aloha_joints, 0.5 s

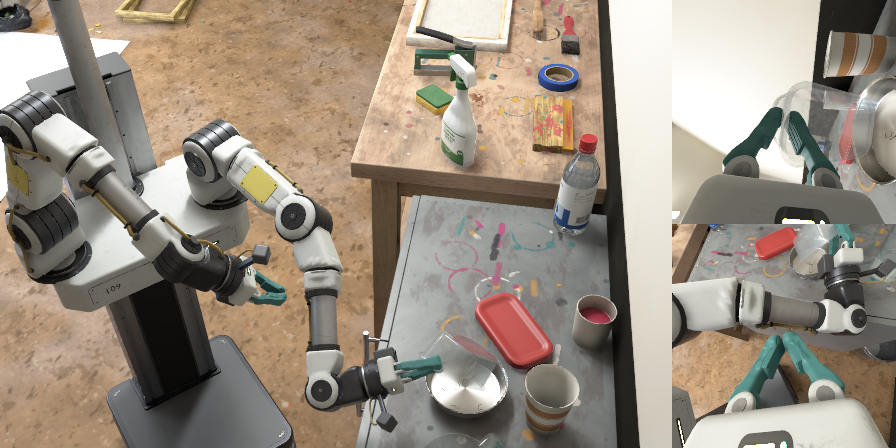R joints -24 14 0 110 -117 -37 -94, 456 105 1107, 25 69 -68, 94 -33 0, 0. L joints 17 91 54 54 11 -101 11, 670 280 1016, 45 86 26, -15 35 -92, 3. Torso joints 684. Camera 1254 -227 2070, -63 36 -69, 53 84 -5
[0.302, 1.586, 0.939, 0.946, 0.192, -1.755, 0.184, 0.04, -0.411, 0.244, -0.005, 1.929, -2.038, -0.651, -1.637, 0.00, 0.684]

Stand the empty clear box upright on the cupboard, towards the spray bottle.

[0.580, 1.492, 1.207, 1.261, 0.257, -1.968, 0.515, 0.01, -0.411, 0.243, -0.005, 1.930, -2.037, -0.650, -1.638, 0.00, 0.685]
